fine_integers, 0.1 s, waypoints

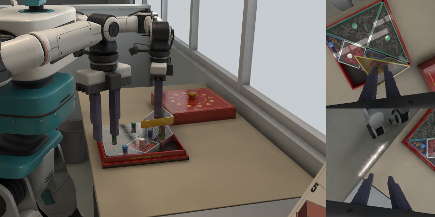R 340 -240 183, 0 0 -100, 59 81 0, 40. L 410 121 119, -1 1 -100, -12 99 1, 17. Base. Camera 619 -1141 593, -14 93 -35, 99 16 2
34004,-23985,18289,9711,29859,-38,3978,40965,12094,11879,1854,-31265,-121,1690,0,0,0

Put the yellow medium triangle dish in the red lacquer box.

33981,-23974,18325,9722,29829,28,3978,43724,7028,11692,506,-31415,7,10,-2,-1,-2
